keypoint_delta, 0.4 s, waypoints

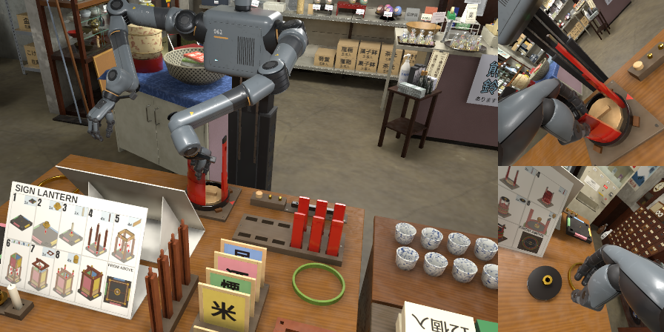R -519 730 1403, 0 100 0, -65 0 -76, 17, tips 17 30 123, 25 64 125, 6 63 125, -13 40 67. L -139 777 1231, -9 99 11, -29 8 -95, 16, tips 16 -31 123, 25 -63 125, 6 -63 124, -13 -40 64. Base. Camera 938, 2 51 86, 100 -4 0

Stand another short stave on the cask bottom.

R500500500503500503497500497t500500500i500501500m500500500r500500500 L500497500499500495502500504t500500500i500500500m500500500r500500503 B500500500
